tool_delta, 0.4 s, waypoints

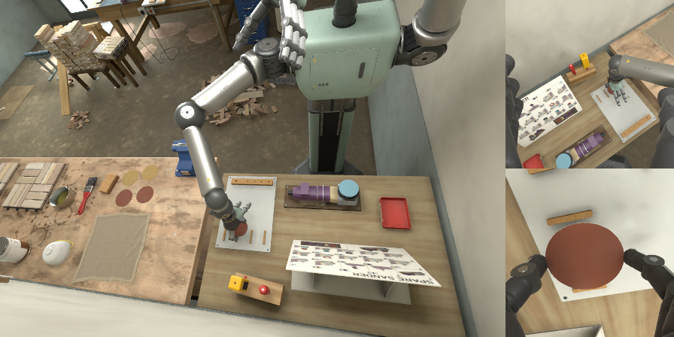R -272 1006 302, 0 100 1, 25 -1 97, 71, tips 0 -50 145, 23 98 133, 0 39 146, -23 100 132. L -44 313 445, -46 61 -64, -73 15 67, 126, tips 0 76 145, 23 -74 147, 0 -74 147, -23 -74 147. Base. Camera 1087, -18 85 49, 98 21 0

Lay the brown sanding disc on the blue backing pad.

R358577460499500498485t500502500i500503497m500497500r500500500 L500499501 B500500500
